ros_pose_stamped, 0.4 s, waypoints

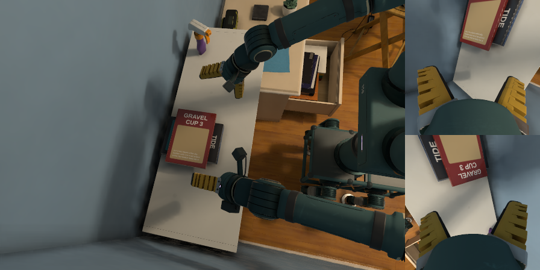R 677 60 146, 53 18 -83, 85 -14 52, 87. L 643 349 147, 67 -18 -72, -74 -14 -65, 87. Camera 561 445 848, 18 -29 -94, -97 -19 -13
right_pose: {position: {x: 0.6773, y: 0.0600, z: 0.1456}, orientation: {x: 0.704, y: 0.646, z: 0.270, w: 0.119}}
right_gripper: {position: 0.0870}
left_pose: {position: {x: 0.6431, y: 0.3492, z: 0.1472}, orientation: {x: -0.678, y: 0.633, z: -0.329, w: 0.175}}
left_gripper: {position: 0.0870}

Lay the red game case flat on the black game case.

finished: true
